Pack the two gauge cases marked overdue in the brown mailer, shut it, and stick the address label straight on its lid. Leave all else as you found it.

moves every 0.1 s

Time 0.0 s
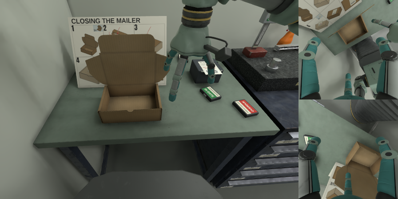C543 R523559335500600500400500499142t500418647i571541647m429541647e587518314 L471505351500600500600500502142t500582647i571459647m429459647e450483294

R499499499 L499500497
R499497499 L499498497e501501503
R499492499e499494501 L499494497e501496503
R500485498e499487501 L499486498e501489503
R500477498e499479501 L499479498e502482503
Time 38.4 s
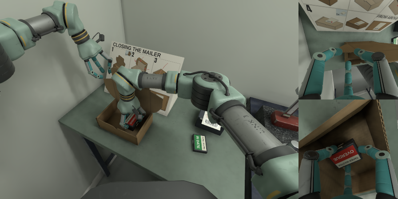C543 R477631355500600500400500495061t500460647i532518646m466518646e541562326 L447586388530595504595469507036t500526647i522487646m478487646e411532317

Rt500498500i502501500m498501500
Rt500497500i503502500m497501500
Rt500496500i504502500m497502500
Rm497501500
Rt500499500i503502500m498502500
hold
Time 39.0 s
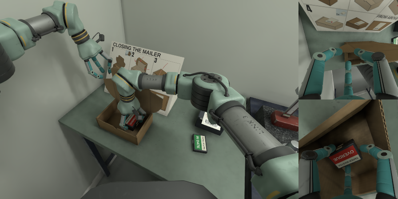C543 R477632355500600500400500495071t500455647i537521646m462521647e541563326 L447586388530595504595469507036t500526647i522487646m478487646e411532317

hold
R501481499i501501501
R501464498500498500500t500504500i496499501m504498500
R504453492502490499500t500512500i490495500m511494500
R508454483503479498500t500512500i489494500
R515457476505466497500t500513500i489494500m511494500
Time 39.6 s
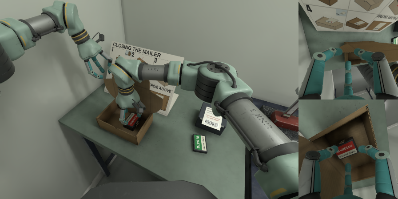C543 R478619353501600502401501485054t500465647i531518647m469517647e543553327 L447586388530595504595469507036t500526647i522487646m478487646e411532317

R520458472507456496500t500502499i497498499m503499499
R526459473508451495500t500506498i493496498m507496498
R530460476508449494500t500502500i499499500m502499500
R534461483508448494500t500505499i495497499m505497499
R537461489507448495500t500507498i492495497m508496497
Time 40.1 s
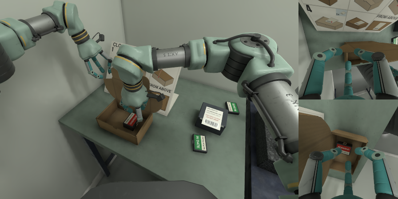C543 R487603344502599514430511430039t500472646i524514646m476514646e557535326 L447586388530595504595469506036t500526647i522487646m478487646e411532317

R540463497507448495500t500500501i499500500m501500500
R541465504508448495500t500502500i497498499m503498499
R541469512508449495500t500498501i503502502m497501502
R538474520508450495500t500502499i498499500m502499500
R531482526507454495500t500499501i503501502m498501502
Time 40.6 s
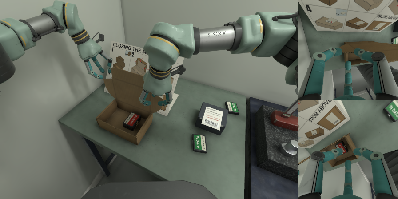C543 R505587346493596525508526404032t500475646i521512645m479512646e578523319 L447586388530595504595469506036t500526647i522487646m478487646e410533317

R523490529506460496500i502501501
R513497525505470497500
R505501518504479498500
R501501510
R499500503501495499500
